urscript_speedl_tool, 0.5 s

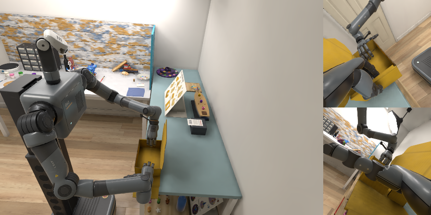R -27 983 734, 3 82 57, 11 -57 81, 68, tips 123 1 31, 27 84 125, 6 86 125, -16 83 121. L -16 930 937, -1 100 7, 3 -7 100, 11, tips 17 -33 123, 25 -58 123, 6 -62 123, -14 -59 120. Base. Camera 1838, 4 56 83, 100 -7 0

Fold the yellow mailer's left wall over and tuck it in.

speedl(in_tool([0.000, 0.000, 0.000, 0.00, 0.00, 0.00]), a=5) # right
rq_move(115) # right
set_thumb([0.000, 0.000, 0.000]) # right
set_index([0.000, 0.000, 0.000]) # right
set_middle([0.000, -0.006, -0.002]) # right
set_ring([0.000, 0.000, 0.000]) # right
speedl(in_tool([-0.009, 0.019, -0.081, 0.07, 0.00, 0.00]), a=5) # left
rq_move(226) # left
set_thumb([0.001, 0.002, 0.000]) # left
set_index([0.000, -0.006, 0.001]) # left
set_middle([0.000, -0.004, 0.000]) # left
set_ring([0.000, -0.004, -0.001]) # left
set_base([0.000, 0.000, 0.000])
